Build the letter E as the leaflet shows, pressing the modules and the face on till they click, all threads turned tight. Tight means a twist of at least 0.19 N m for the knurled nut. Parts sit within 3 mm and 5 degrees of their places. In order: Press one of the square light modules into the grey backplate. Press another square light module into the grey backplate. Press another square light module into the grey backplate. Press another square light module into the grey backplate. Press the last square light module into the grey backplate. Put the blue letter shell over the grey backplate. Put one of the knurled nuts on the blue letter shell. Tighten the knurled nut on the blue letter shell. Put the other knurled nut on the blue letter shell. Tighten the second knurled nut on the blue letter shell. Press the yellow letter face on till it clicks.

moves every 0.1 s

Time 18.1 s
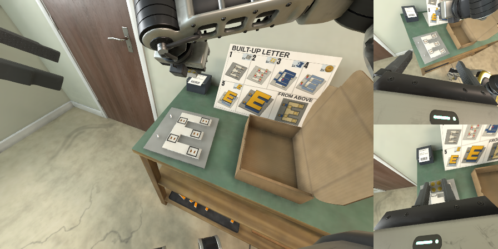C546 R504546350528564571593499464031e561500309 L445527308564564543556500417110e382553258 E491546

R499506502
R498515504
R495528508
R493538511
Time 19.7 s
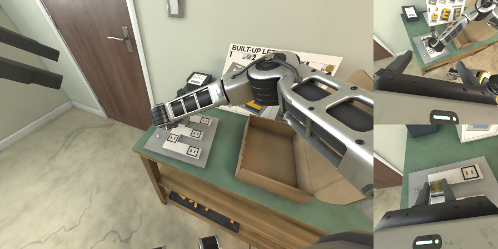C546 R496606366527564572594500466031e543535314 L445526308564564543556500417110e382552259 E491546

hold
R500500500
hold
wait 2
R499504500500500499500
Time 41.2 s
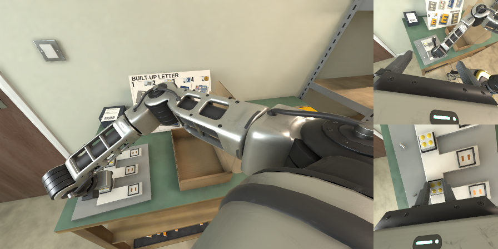C540 R425625312490590542597499526031e487546322 L410528262527564572593500464110e387555185 E456540

hold
hold
R500499500499500500513
hold
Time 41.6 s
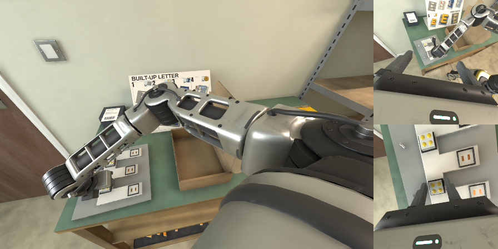C540 R425625312490591541597500526044e487546323 L410528262527564572593500464110e387555185 E456540

hold
R500500500500500500500
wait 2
R500494500
R500486500
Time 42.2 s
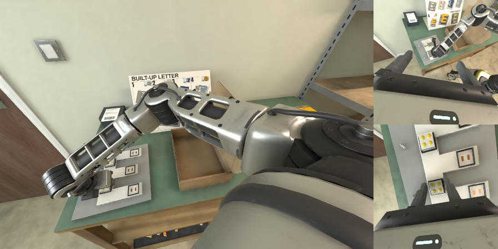C540 R425624312490591541597500526044e488545323 L410528262527564572593500464110e387555185 E456540

R500472500501499500500
R500461500501498500500
R500453500500497500500e506469508
R500449500500497500500
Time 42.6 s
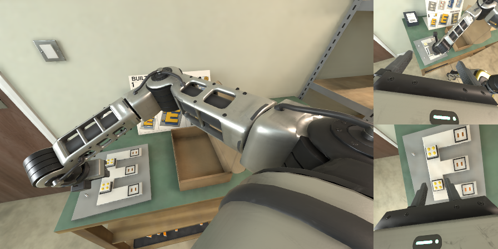C540 R425608312488590541596500528044e489536326 L410528262527564572593500464110e387555185 E456540

R499447500501497500500
R500447501501497500500
R503447501501496500500
R506448502501495500500
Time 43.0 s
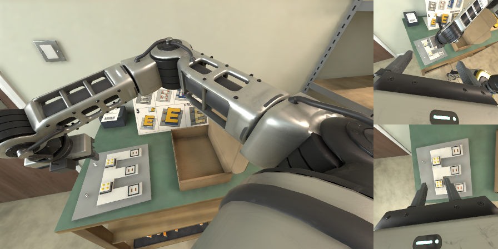C540 R425585312485590542594500534044e493523328 L410529262527564572593500464110e387555185 E456540

R511450504501494500500
R517452506501493500500
R526457508501492500500
R534464511501490501500
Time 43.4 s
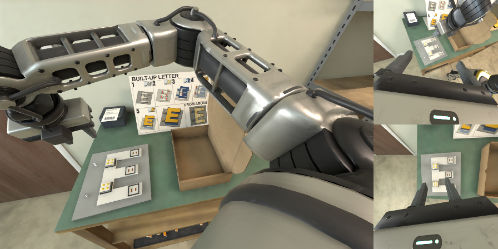C540 R433564314480589542590500544044e504512332 L410529262527564572593500464110e387555185 E456540

R540474513501489501500e549487517
R545482515501489500500
R547488515501489500500
R548491516501489500500
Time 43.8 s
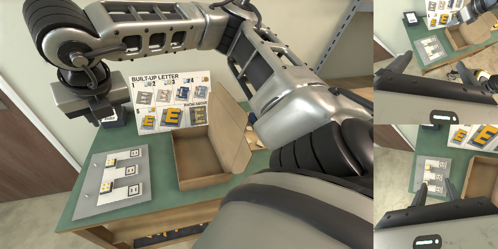C540 R449555319473588539582500557044e527510339 L410529262527564572593500464110e387555185 E456540

R549492516501489500500
R549492516501489500500
R548492516501490500500
R548492516500491500497
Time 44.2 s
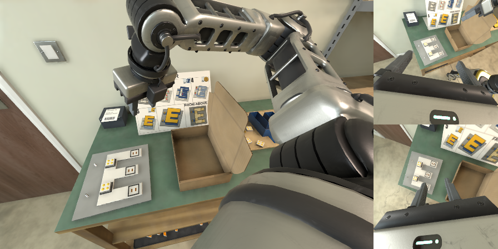C540 R473551327465587535571499571044e556516339 L410529262527564572593500464110e387555185 E456540

R549492517500492501500
R549493517501493501500
R549493517501494500500
R549494517500495500500
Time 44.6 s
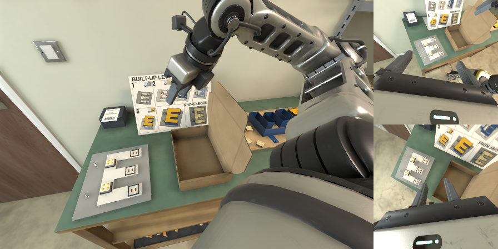C540 R494547334460586532562500578041e583527328 L410529262527564572593500464110e387555185 E456540

R550495518500497500500
R550496518e534527464
R549496518501500500500e526527467
R546497516
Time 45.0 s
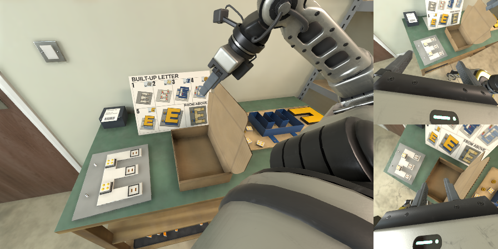C540 R516545342458585531560500580041e598539312 L410529262527564572593500464110e387555185 E456540

R529499510
hold
hold
R499500500
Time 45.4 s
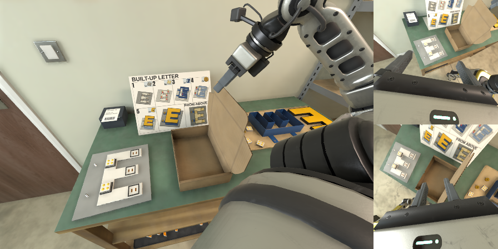C540 R524545345458585531560500580041e601542308 L410529262527564572593500464110e387555185 E456540

R504500501
R521499508
R540499515500501501500
R550499517501502501500e509518476
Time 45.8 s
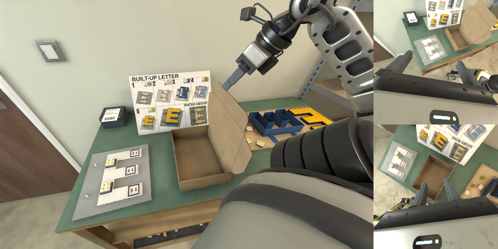C540 R533545348458585532560500580041e603545302 L410529262527564572593500464110e387555185 E456540

R551499517501503501500e508513477
R550500518500503500500e510500476
R551501518500503500500e510494476
R551501517501503500500e508493480
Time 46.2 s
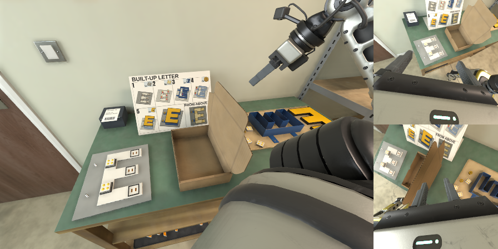C540 R555545356458584534563501577041e607547292 L410529262527564572593500464110e387555185 E456540

R550503517501503500500e507493482
R548509517501503500500e504497487
R545518516501502501500e502503489
R539529514501501501500e501509488
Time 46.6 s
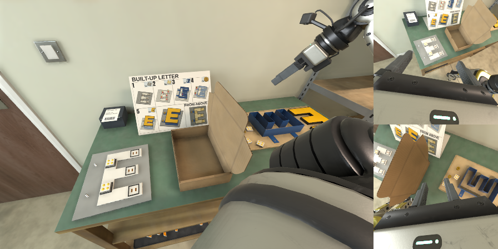C540 R574547362459584536566500575041e609546286 L410529262527564572593500464110e387555185 E456540

R533538512e500512488
R524545508501499500500e500513486
R516549505501498500500e499515486
R509551503501498501500e497518489
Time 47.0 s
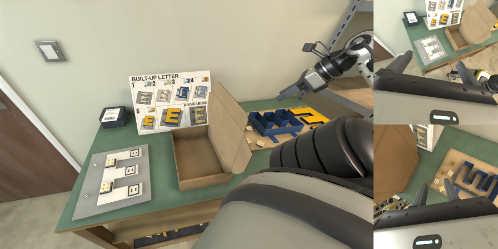C540 R587568367457583536565500576041e609551280 L410529262527564572593500464110e387555185 E456540

R504552502501497501500e496518490
R502553501501497500500e496517491
R501552500501497500500e495517493
R500552500501497501500e494517496
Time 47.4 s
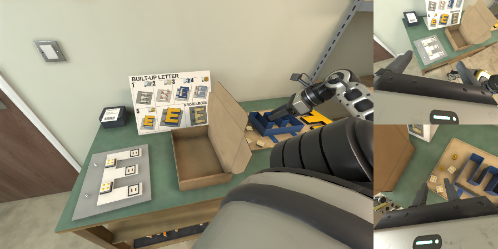C540 R588588367455582536562500579041e607559277 L410529262527564572593500464110e387555185 E456540

R500552500500497501500e493517498
R500548500500497500500e493516501
R500542500501498500500e493514502
R500531499501499500500e495510502
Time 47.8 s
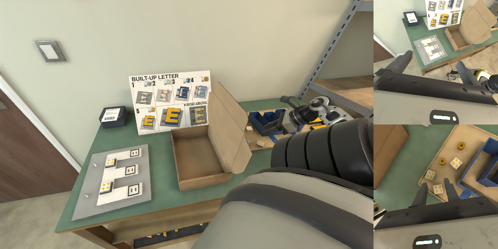C540 R588610367452581534558500582041e604566277 L410529262527564572593500464110e387555185 E456540

R501520499500499500500e496507502
R501509500
hold
R500500500
hold
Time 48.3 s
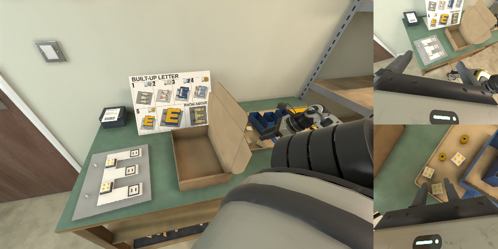C540 R589617367452581534557500582041e603568278 L410529262527564572593500464110e387555185 E456540

hold
R500504499
R500510497500501500500
R500516497500502500500
R500519498
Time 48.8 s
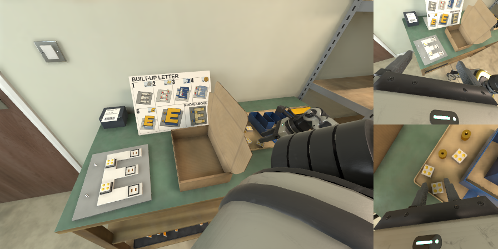C540 R589620366452581534558500582041e602569277 L410529262527564572593500464110e387555185 E456540

R500517499
R500511500
R500505500
R500502499
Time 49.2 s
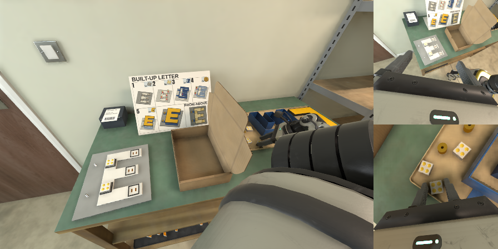C540 R589626366452581534558500581041e601571277 L410529262527564572593500464110e387555185 E456540

hold
R500500500500500500460
hold
hold
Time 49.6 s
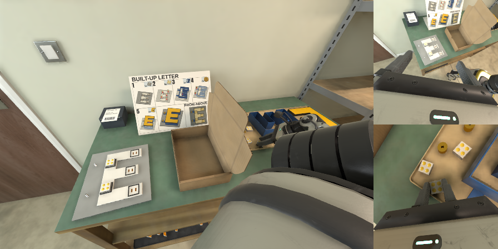C540 R589627366452581534558500581031e601571277 L410529262527564572593500464110e387555185 E456540

hold
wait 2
R500493500500501500500
R500484500
R501471500500501500500e511481496
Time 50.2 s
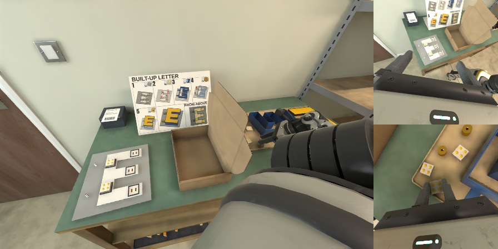C540 R589624366453581535559500581031e602570276 L410529262527564572593500464110e387555185 E456540

R500460501500502500500e513476497
R499452500499503500500e510479495
R499447500500503501500e508482496
R500446500500503501500e507482498
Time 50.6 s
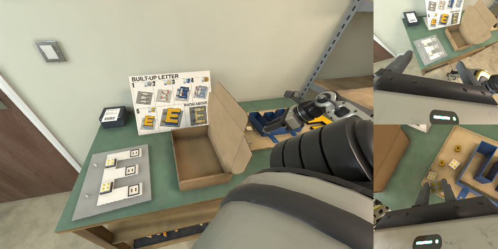C540 R589603366454581537562500578031e607560274 L410529262527564572593500464110e387555185 E456540

R500446501500503500500e506483501
R498446501500502500500e505484503
R495447500500502500500e505483505
R491448500e504483507
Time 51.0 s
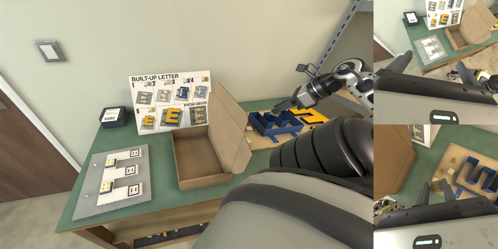C540 R588579366456581538565500576031e609552275 L410529262527564572593500464110e387555185 E456540

R486449500e502486512
R478452500500499501500
R470457500500498501500
R461465499500496500500
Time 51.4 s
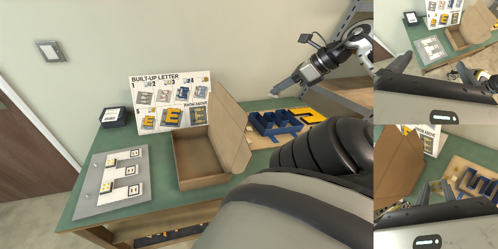C540 R576557366455581538564500577031e610546281 L410529262527564572593500464110e387555185 E456540

R454473498500494500500
R450480497501494501500e496495521
R448483497501494501500
R448485495500495501500
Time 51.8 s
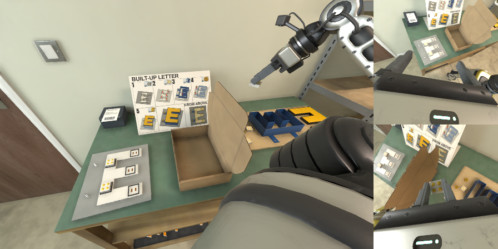C540 R554547365452581534557500582031e609542290 L410529262527564572593500464110e387555185 E456540

R448487493500496501500
R448489491
R448490490e489493527
R448492488
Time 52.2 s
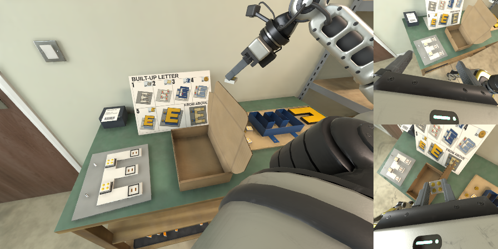C540 R531542360450580533555500583031e605538300 L410529262527564572593500464110e387555185 E456540

R449493485500502501500
R450495482500504501500
R451496480500505501500
R452498479500507500500
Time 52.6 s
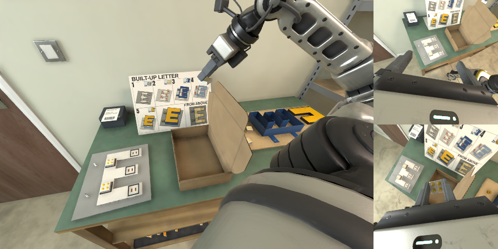C540 R512541354452580536559500581031e598533313 L410529262527564572593500464110e387555185 E456540

R456499478500508500500
R473499486500506501500
R491499495
hold
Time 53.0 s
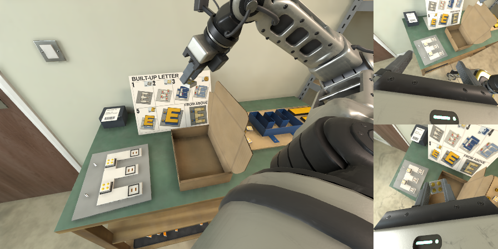C540 R500540347455580540566500575031e589530323 L410529262527564572593500464110e387555185 E456540

hold
R482501489500505499500
R463501477500510499500e457485533
R454501471500512499500e442478537
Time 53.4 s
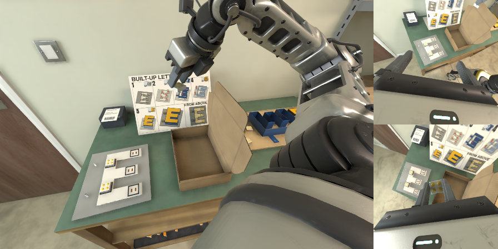C540 R492541343458580543571500570031e579527330 L410529262527564572593500464110e387555185 E456540

R456500470499512500500e433478531
R458501469499513500500e427480525
R458502469499514500500e426473514
R458502468500514500500e430463502
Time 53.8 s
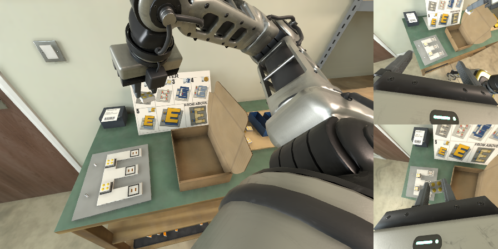C540 R471541328469581550585500553031e549517341 L410529262527564572593500464110e387555185 E456540

R460505467500514500500e435458490
R463515469499513501500e443462483
R467526473499512501500e447474481
R474537479499510500500e452494486
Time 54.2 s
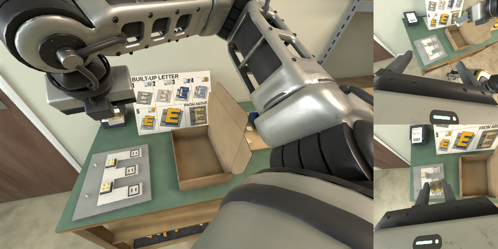C540 R456550315480581555594500535031e522502335 L410529262527564572593500464110e387555185 E456540

R481545484499508500500
R488550489499505501500
R492552492500503501500
R496554495500502500500
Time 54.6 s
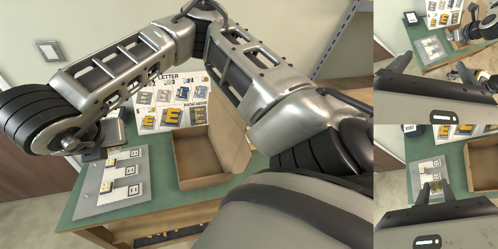C540 R451572311484581557596500528031e507509333 L410529262527564572593500464110e387555185 E456540

R498554498
R499554499e486527499
R500553499
R500553499
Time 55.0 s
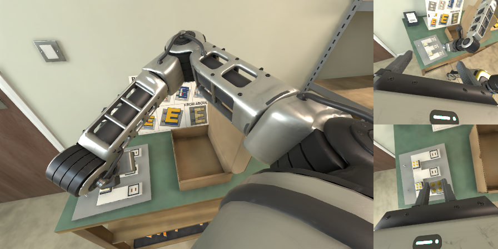C540 R450592310484581557596500527031e500522332 L410529262527564572593500464110e387555185 E456540

R500553499500501500500e491539499
R500550500e493537497
R501545500e495531496
R500532499e496521496
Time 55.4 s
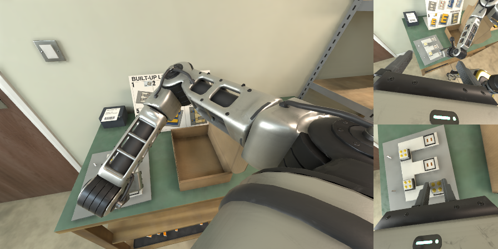C540 R450616310485581557597500526031e497538331 L410529262527564572593500464110e387555185 E456540

R500520499e497511497
R500509500
hold
hold
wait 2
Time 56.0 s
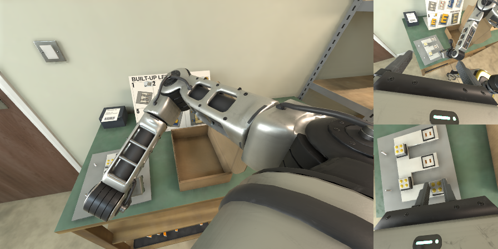C540 R450620310485581557596500526031e496540330 L410529262527564572593500464110e387555185 E456540

R501504499500501500500
R501509498
R501509499
R500506499
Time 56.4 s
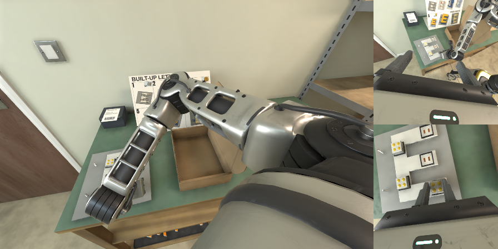C540 R450623310485581557597500525031e495542329 L410529262527564572593500464110e387555185 E456540

R500505500
R500505500
R500507500
R500510500
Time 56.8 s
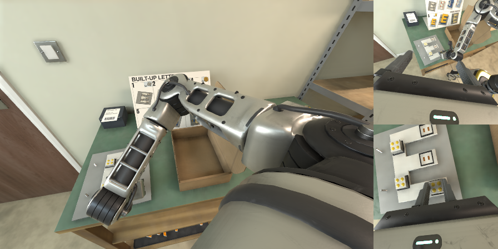C540 R450624310485580558597500525031e495544329 L410529262527564572593500464110e387555185 E456540

R501513500
R500515500
hold
R500511500
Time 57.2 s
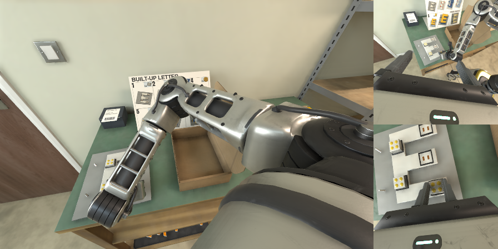C540 R450625310485580559597500525031e494545329 L410529262527564572593500464110e387555185 E456540

R500504500
R500498500
R500496500
R500496500499500500500
